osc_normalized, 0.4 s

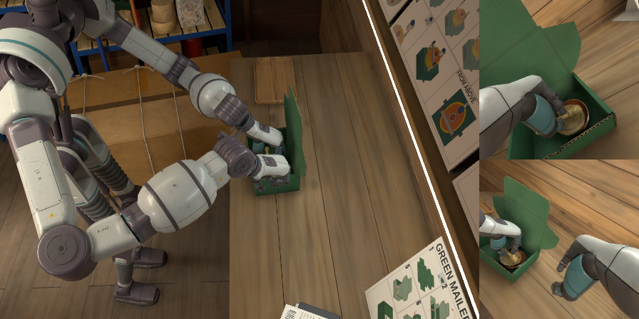R 655 -259 193, -7 14 -99, 93 38 -1, 13, tips 21 35 153, 23 82 155, 9 54 93. L 644 -38 62, 0 0 -100, -99 -14 0, 6, tips 22 -43 153, 34 -68 155, 10 -70 155. Base. Camera 693 -1173 1278, -9 68 -73, 100 7 -5

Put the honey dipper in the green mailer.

[0.000, 0.000, 0.000, 0.000, 0.000, 0.000, 0.78, 0.000, 0.000, 0.000, 0.000, 0.000, 0.000, 0.000, 0.000, 0.000, 0.001, 0.003, -0.056, 0.000, 0.000, 0.000, 1.00, 0.000, 0.000, 0.000, 0.000, 0.000, 0.000, 0.000, 0.000, 0.000, 0.000, 0.000, 0.000]
